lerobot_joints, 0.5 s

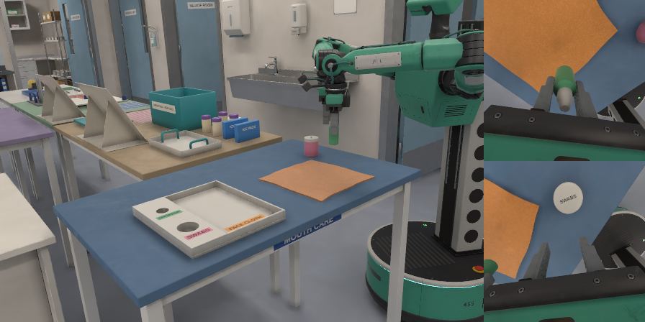R joints 105 -7 -96 69 -74 88 -81, 567 176 964, 0 0 -100, -40 -92 0, 46. L joints 121 53 -118 98 107 -85 15, 595 341 964, 1 0 -100, -42 -91 0, 30. Torso joints 519. Base. Camera 1038 1596 1298, -10 -95 -31, -99 13 -6
{"right_j1.pos": 105.0, "right_j2.pos": -7.3, "right_j3.pos": -95.6, "right_j4.pos": 69.3, "right_j5.pos": -73.8, "right_j6.pos": 88.4, "right_j7.pos": -80.9, "right_grip.pos": 42, "left_j1.pos": 120.8, "left_j2.pos": 53.3, "left_j3.pos": -118.0, "left_j4.pos": 98.2, "left_j5.pos": 106.9, "left_j6.pos": -84.8, "left_j7.pos": 15.1, "left_grip.pos": 28, "t1.pos": 519.1, "forward.pos": 0.0, "left.pos": 0.0, "turn_left.pos": 0.0}

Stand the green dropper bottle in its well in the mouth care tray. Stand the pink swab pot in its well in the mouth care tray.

{"right_j1.pos": 104.0, "right_j2.pos": -4.9, "right_j3.pos": -96.3, "right_j4.pos": 67.1, "right_j5.pos": -74.6, "right_j6.pos": 88.7, "right_j7.pos": -85.5, "right_grip.pos": 77, "left_j1.pos": 120.8, "left_j2.pos": 53.3, "left_j3.pos": -118.0, "left_j4.pos": 98.2, "left_j5.pos": 106.9, "left_j6.pos": -84.8, "left_j7.pos": 15.2, "left_grip.pos": 21, "t1.pos": 519.0, "forward.pos": 0.2, "left.pos": 0.0, "turn_left.pos": 0.0}
